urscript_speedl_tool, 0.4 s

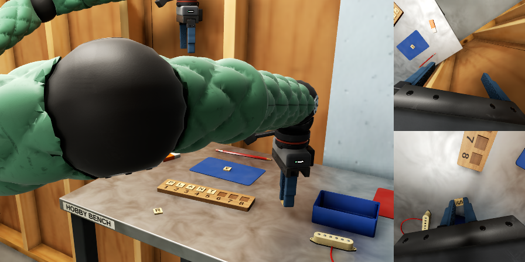R 190 396 736, 0 100 0, -7 0 100, 19. L -30 135 1227, 0 100 0, -22 0 97, 110. Camera 434, 0 32 95, 100 0 0

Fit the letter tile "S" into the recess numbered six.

speedl(in_tool([0.192, 0.112, -0.027, 0.00, -0.01, 0.72]), a=5) # right
rq_move(255) # right
speedl(in_tool([0.001, 0.000, 0.000, 0.00, 0.00, 0.00]), a=5) # left
rq_move(0) # left
